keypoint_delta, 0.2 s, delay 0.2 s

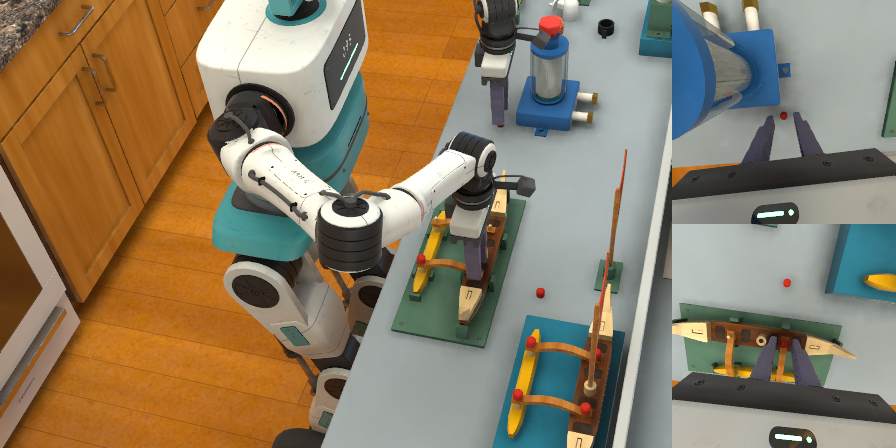R 67 1301 1110, 0 100 0, -33 0 -94, 28. L 155 1330 1537, 0 100 0, -27 0 -96, 36. Base. Camera 1368, -10 72 69, 99 14 0

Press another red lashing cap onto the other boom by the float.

R519471496505499506495499493 L500500500
